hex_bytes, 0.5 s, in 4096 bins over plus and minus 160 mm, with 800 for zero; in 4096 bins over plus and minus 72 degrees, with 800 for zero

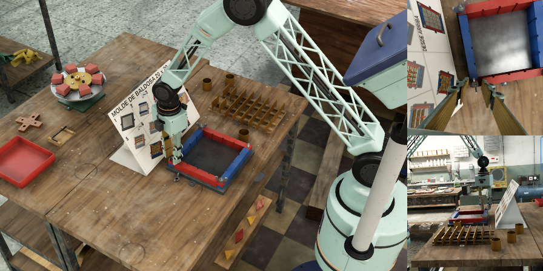R -129 1327 1317, 0 100 0, 65 0 -76, 42. Base. Camera 1403, 0 68 73, 100 0 0

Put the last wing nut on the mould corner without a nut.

7908ED688800800700BEE800800800
